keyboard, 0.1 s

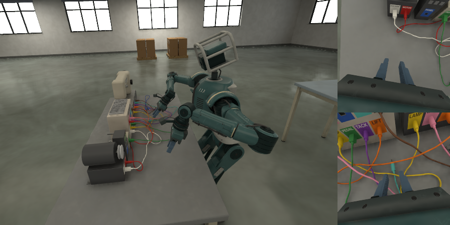R -131 621 1208, -61 79 -10, -15 1 99, 29. L -12 514 663, -37 93 3, 7 0 100, 29. Base. Camera 672, -1 45 90, 100 3 0

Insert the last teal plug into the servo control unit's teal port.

R> f1
